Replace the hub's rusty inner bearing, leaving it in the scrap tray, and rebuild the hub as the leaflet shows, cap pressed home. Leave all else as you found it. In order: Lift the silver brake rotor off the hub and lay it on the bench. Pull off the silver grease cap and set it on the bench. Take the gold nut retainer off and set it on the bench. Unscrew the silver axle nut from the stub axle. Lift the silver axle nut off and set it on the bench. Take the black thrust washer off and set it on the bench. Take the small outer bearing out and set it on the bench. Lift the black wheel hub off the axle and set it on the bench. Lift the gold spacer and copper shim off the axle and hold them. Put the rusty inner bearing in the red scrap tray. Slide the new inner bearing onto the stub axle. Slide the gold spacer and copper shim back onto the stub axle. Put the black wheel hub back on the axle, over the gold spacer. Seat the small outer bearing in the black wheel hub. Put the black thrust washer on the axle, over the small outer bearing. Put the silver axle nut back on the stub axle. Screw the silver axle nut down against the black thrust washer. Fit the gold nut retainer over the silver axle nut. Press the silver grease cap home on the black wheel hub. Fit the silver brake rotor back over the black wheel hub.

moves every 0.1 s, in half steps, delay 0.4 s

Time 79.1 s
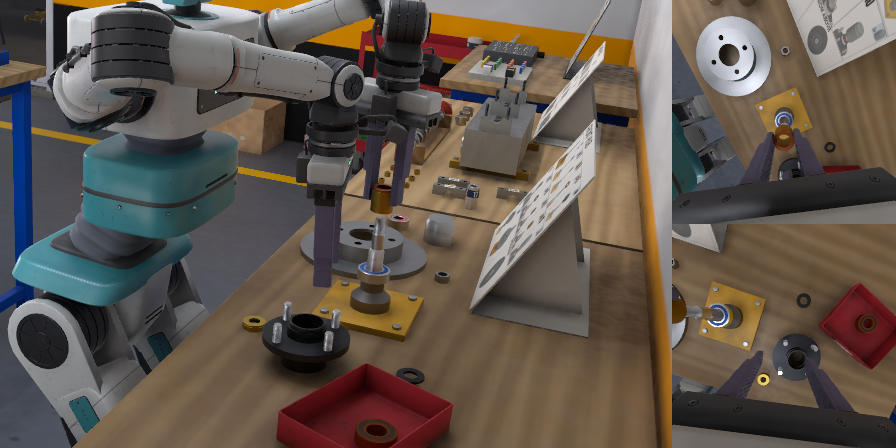C521 R510634534504600500487500401076e451553487 L532614573500600500585500447034e530544648

hold
hold
R500526500 L500516500
R500550500e513512502 L500536500
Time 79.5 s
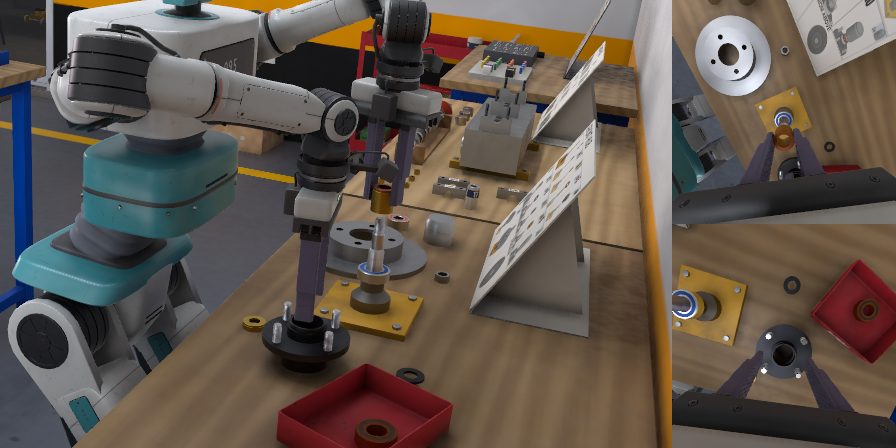C521 R508640529500600500485500401076e449557484 L532614573500600500585500447034e530544648

R500548500 L502556499
R500530500500502500466 L502568499
R498516501 L498576501
R500506500 L498574501
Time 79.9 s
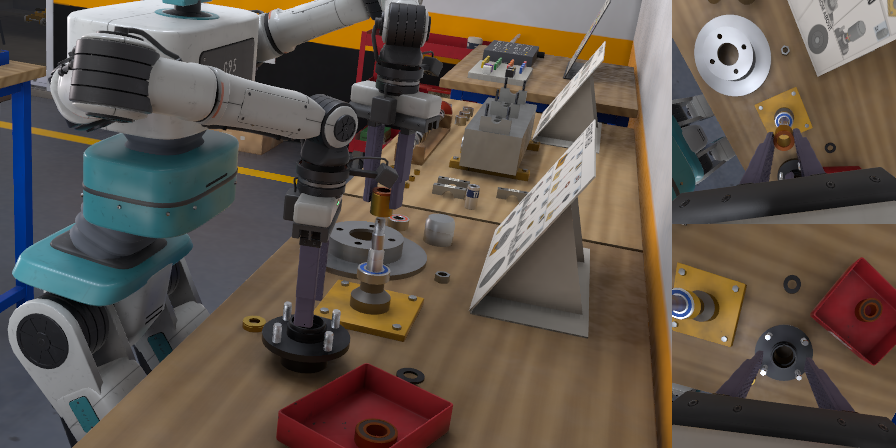C521 R507646529500600500486500401076e450558485 L532618573500600500585500447034e531545648

R500502500 L500556500
L500534500
L499514498
L499504498
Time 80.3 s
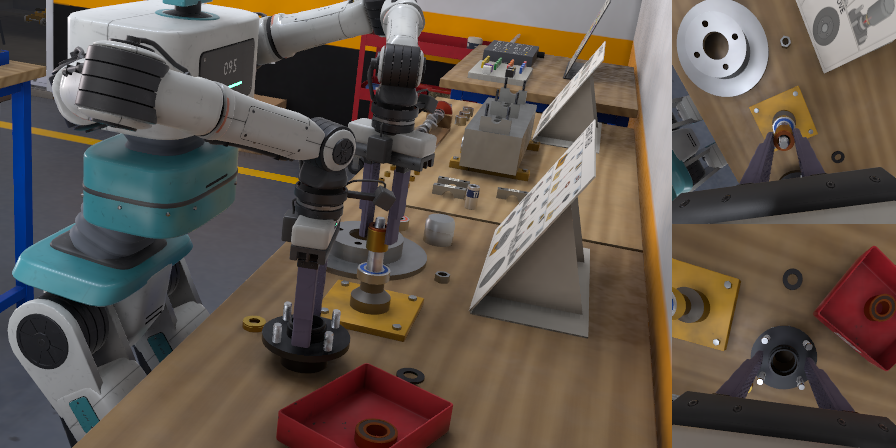C521 R507650529500600500485500401070e451559485 L532634573500600500585500447034e533552647

L500502500
hold
hold
R500500500
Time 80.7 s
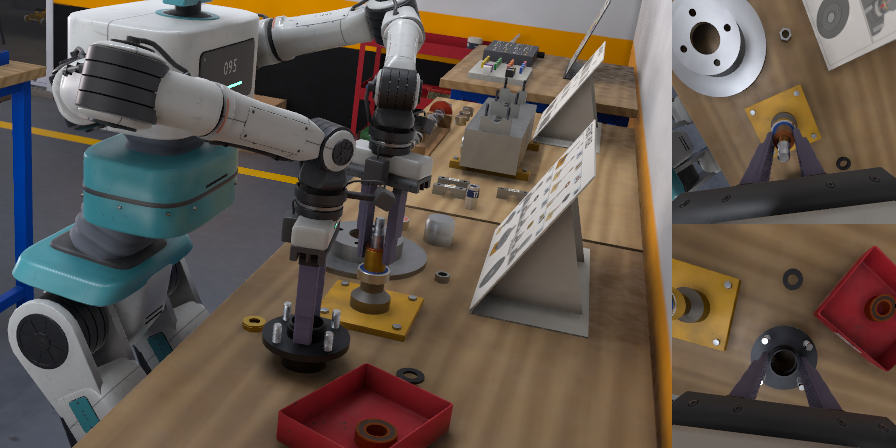C521 R507650529500600500485500401056e451559485 L532638573500600500585500447034e534554646

hold
hold
L500502500500500500520
hold
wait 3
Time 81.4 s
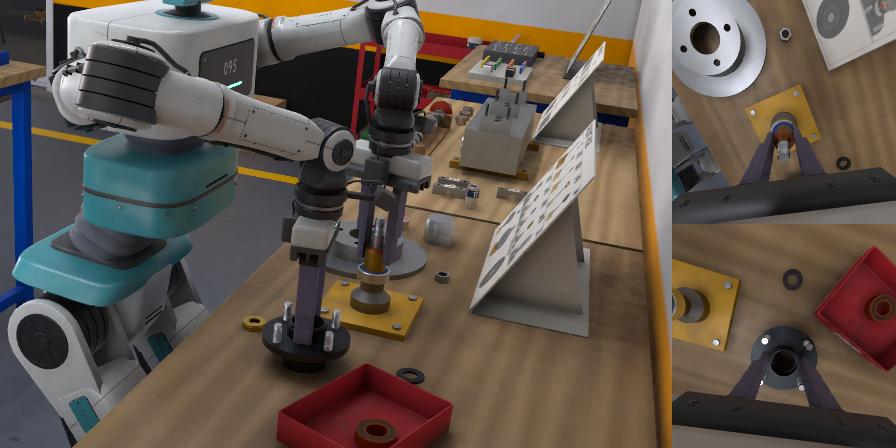C521 R508650529500600500485500401056e451560484 L532638573500600500585500447034e534554646

hold
R498494501 L500482500
R498480501 L500448500
R501452502500494500500 L500418500
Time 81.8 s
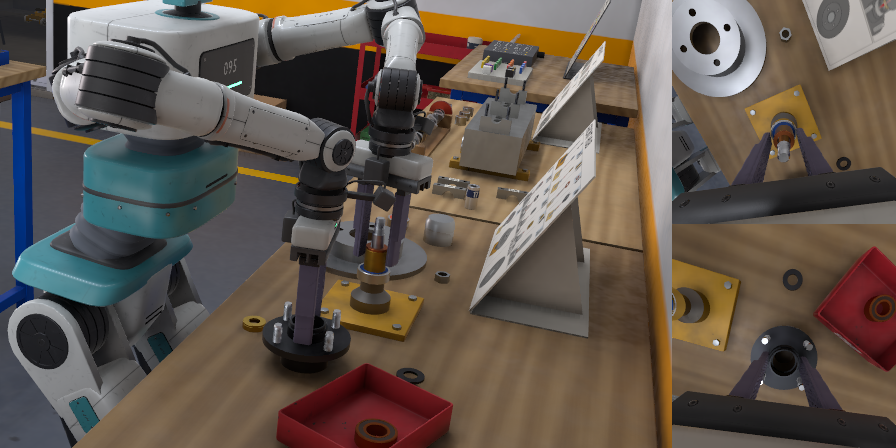C521 R508650529500600500485500401056e451560484 L532639573500600500585500447054e534555646

R509414508501484497500 L499398503
R514382516499478496500 L502414525500500500508
R518380528499476496500e506452519 L510452562
R524392540499474498500e522450528 L516486592
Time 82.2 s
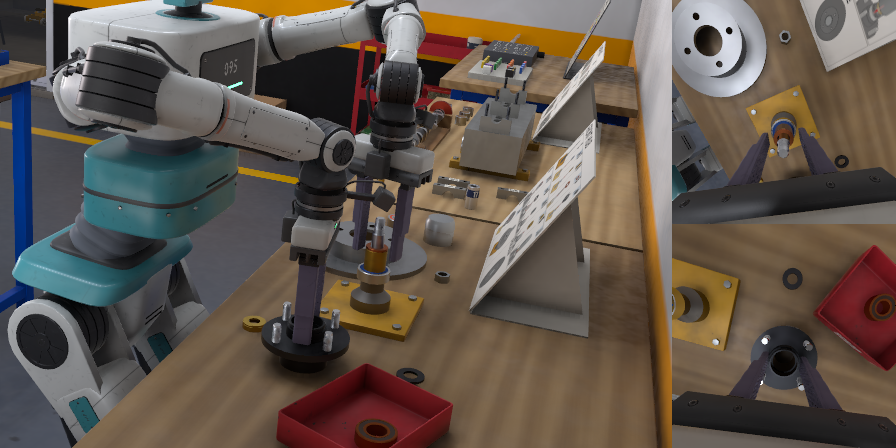C521 R507649529498600500485500401056e451559484 L533631573500600500585500447054e533550647

R530406551500474500500e535454535 L518504604
R536414562499474498500e543458540 L516514604
R541424571499476498500e552460548 L518516604
R543436578499476498500e556464555 L518520604
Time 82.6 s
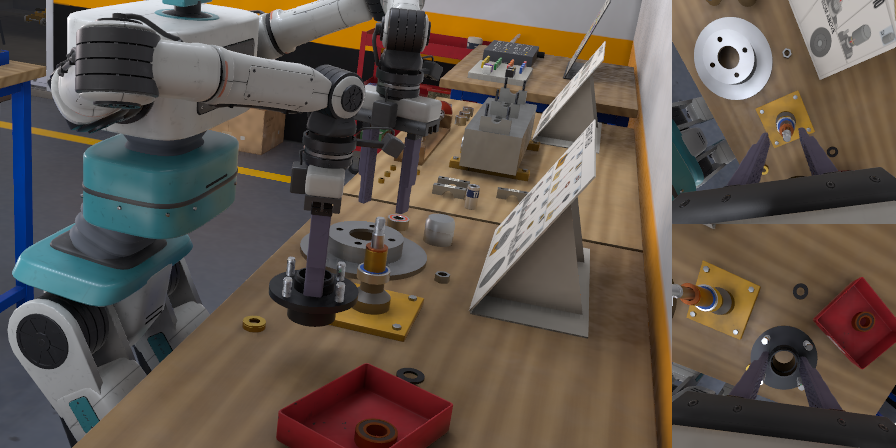C521 R509630532500600500499500400056e450552486 L533617579500600500585500447054e532544654

R547448583501476497500e558470561 L518522604
R548460585501476497500e560476564 L515524602
R548470587499474498500e562484570 L515526601
R543480583499476498500e556492568 L517530600
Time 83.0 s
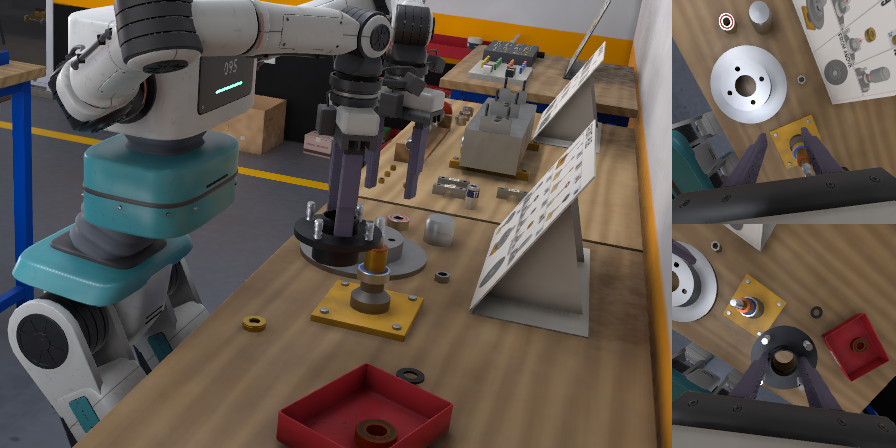C521 R518612547499600500521500402056e464542499 L538619604500600499585499447062e533546682

R536490568502482499500e544498557 L517530602
R525494544502488499500e527500537 L517532600
R510494518e510500516 L516534598
Re499498503 L515538596
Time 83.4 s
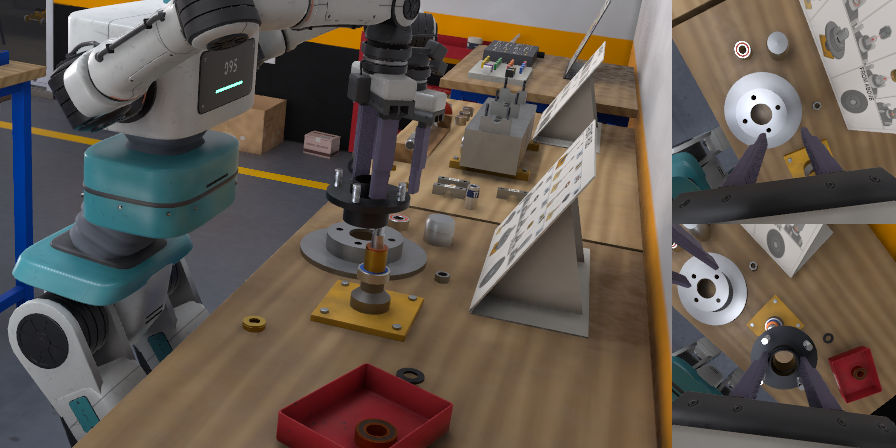C521 R528606565499600499540500408056e477539513 L542625626500600499585500447062e529552703

R499490496499500498500 L515540594
L514546592
L516550592
R498488501 L513548582
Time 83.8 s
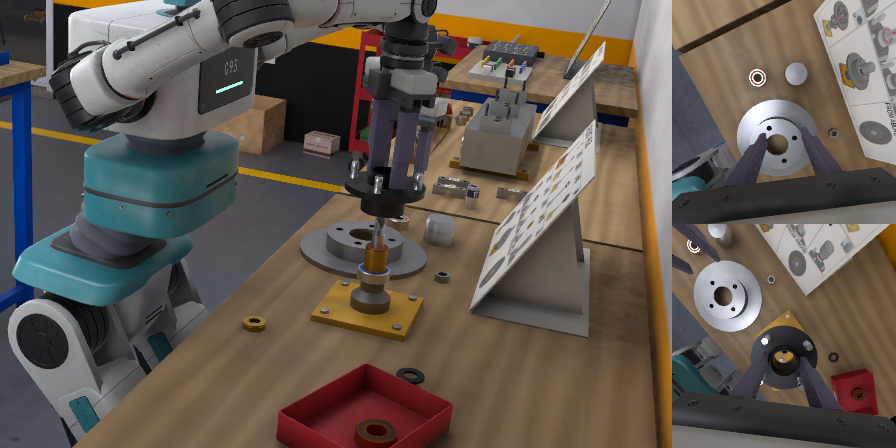C521 R532607573499600500547501412056e481539518 L546633648500600499585500447062e519561721

L510544566
L506532542
L502514518
hold
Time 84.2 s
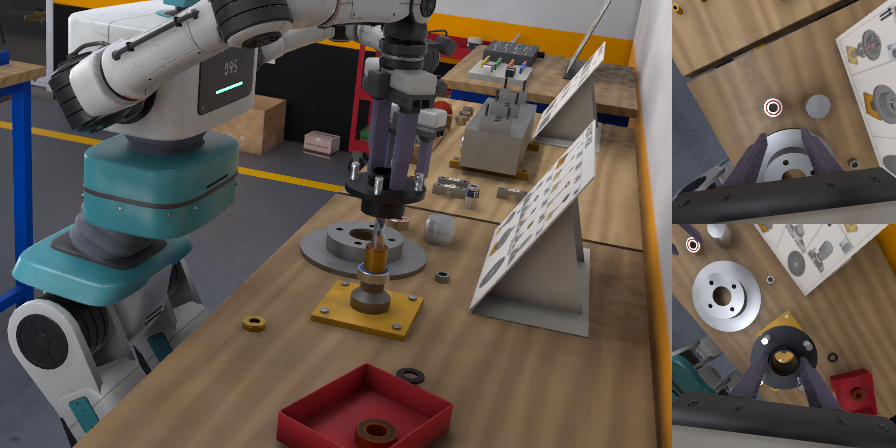C521 R533607573500600500547500412056e481539518 L549643668499600499585500447062e508571733

R498490501
hold
hold
hold
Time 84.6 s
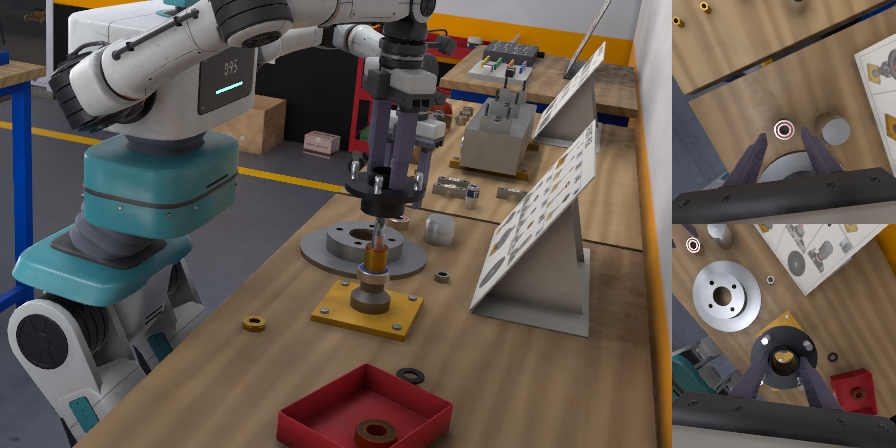C521 R532606573500600500547500412056e481539518 L551649675500600500585500447062e505574735

L500498500
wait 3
R498510501 L498524501
R498532501 L498548501e505498496
R497554499 L500548500e506500498
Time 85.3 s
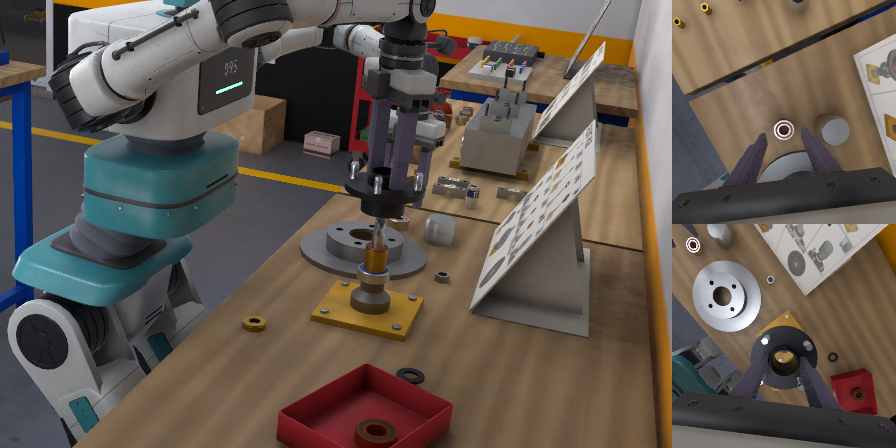C521 R532606573500600500547500412056e481539518 L551648675500600500585500447062e505573735

R500566500 L500530500499500498467e502504499
R498576501 L498516501
R498574501 L500506500
R498554501
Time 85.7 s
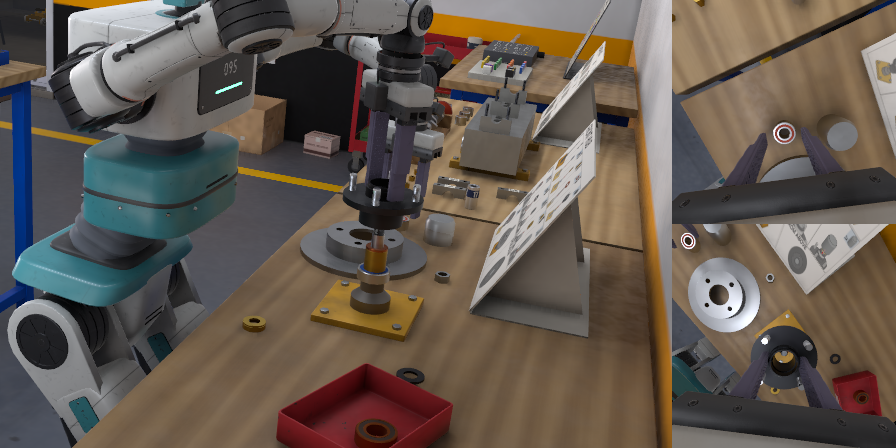C521 R533615573500600500547500412056e482542517 L551656675500600500585500447062e507574734

R496530501
R498506501
hold
hold
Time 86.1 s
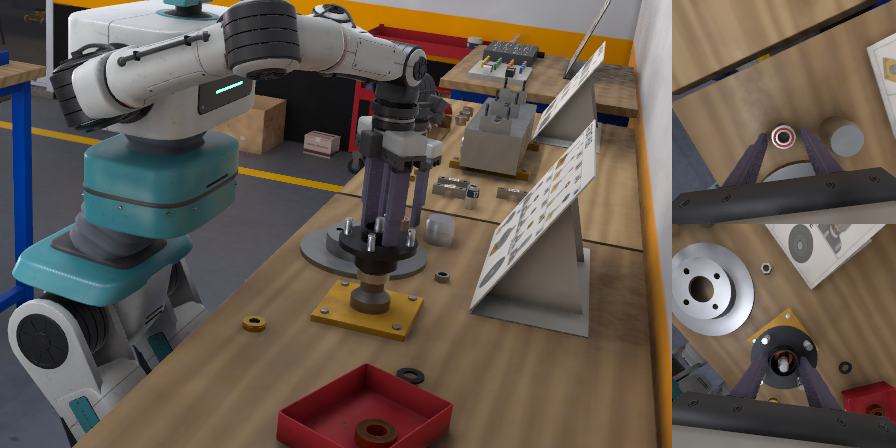C521 R532631573500600500547500412056e485548516 L551658675500600500585500447062e507574734

hold
hold
R498502501500500500520
hold
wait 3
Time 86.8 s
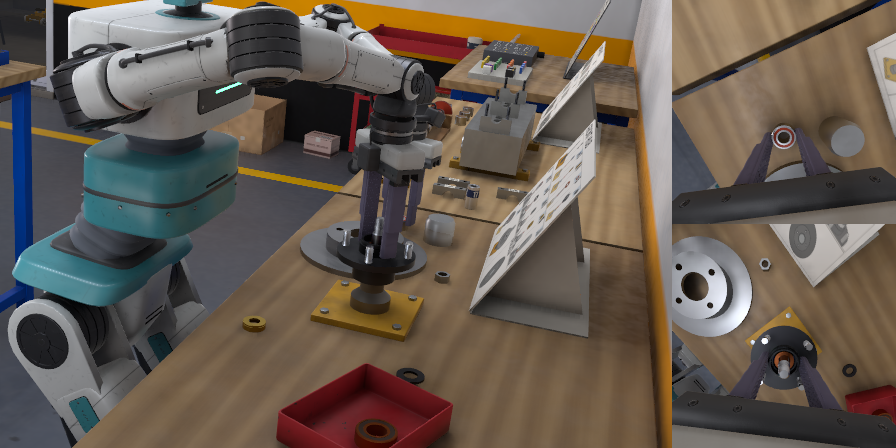C521 R532634573500600500547500412056e486551516 L551658675500600500585500447043e507574734

hold
R500488500 L500492500
R500462500e491478503 L500480500
R500436500e487468504 L498456494
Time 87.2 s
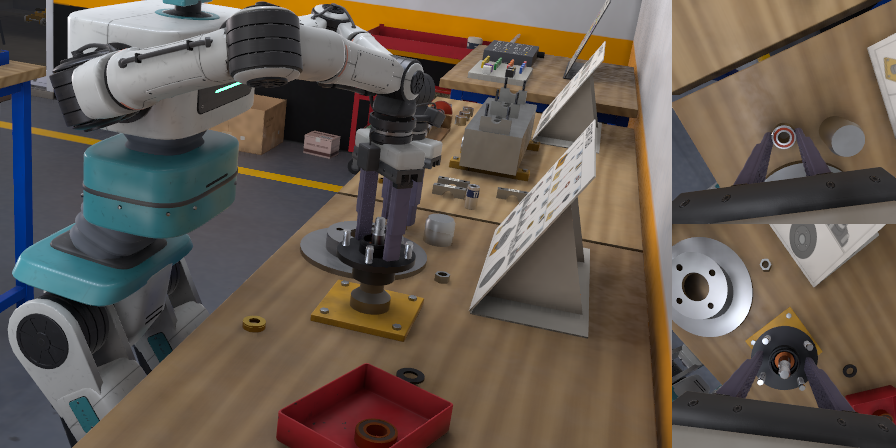C521 R532634573500600500547500412076e486551516 L551658675500600500585500447043e507574734

R499418498e485464505 L495426485
R505430477500506500482 L495412468
R514462442500518500500 L492414450
R523498416501528502500 L488424434
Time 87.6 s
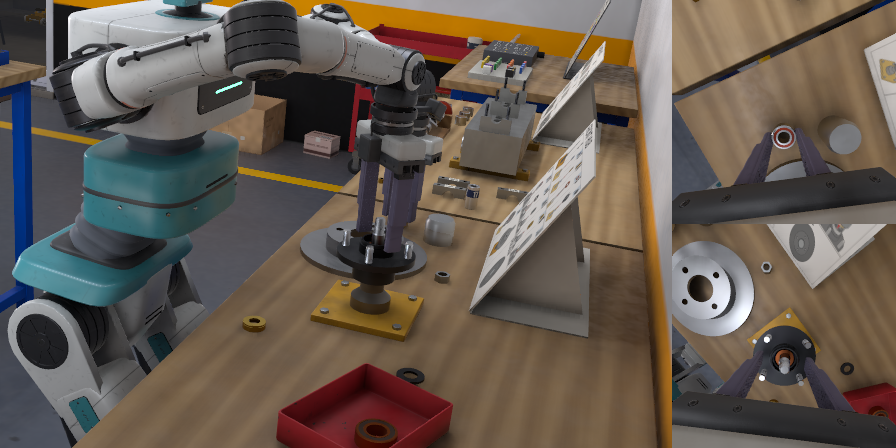C521 R532629573500600500547500412076e485549516 L551655675500600500585500447043e506574734

R525526405500530500500 L487434422
R523544406500530500500 L484444415e547446444
R524552408498530501500 L484452408
R523560412498530501500 L483458406
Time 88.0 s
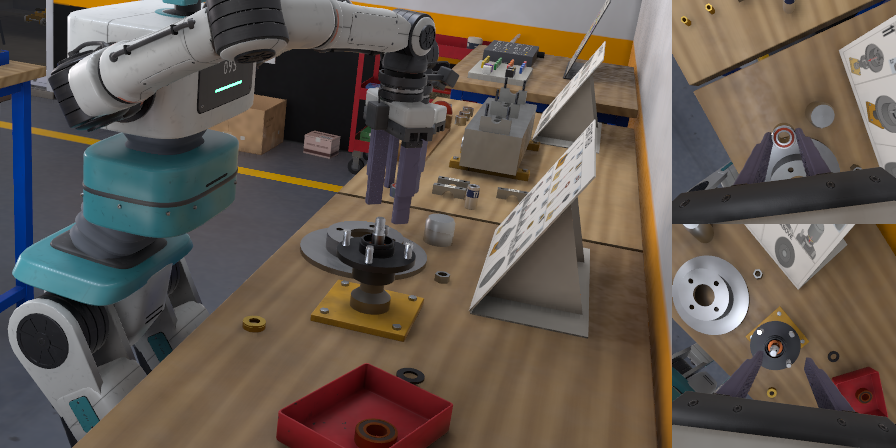C521 R535617563500600500536500407076e480544512 L549635665501600500585499447043e511567730

R523566418499530498500 L483464405
R521572425499530498500 L484468402
R519578430497528499500e499534485 L483472400
R516578440497526499500e503532491 L481476401
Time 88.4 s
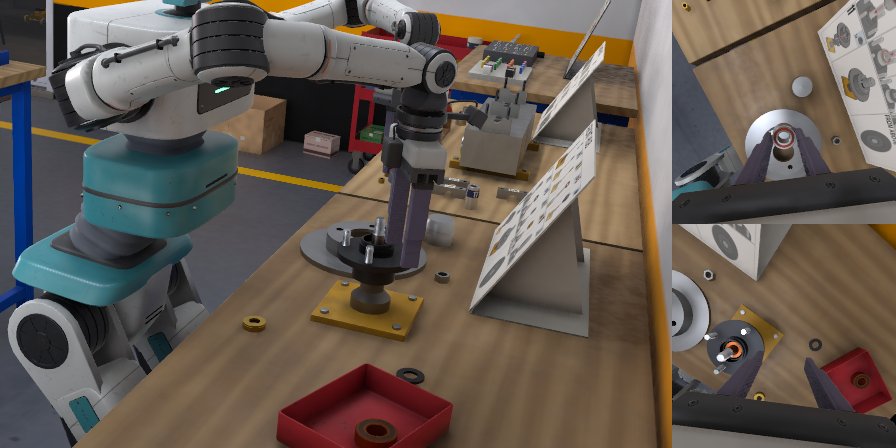C521 R540629543499600500514501401058e477551504 L545625645500600500585500447043e521556716

R511568456499522498500e504530492 L481480401
R506546473499516498500 L483482398
R503520489 L483486398
L481488399e506480405
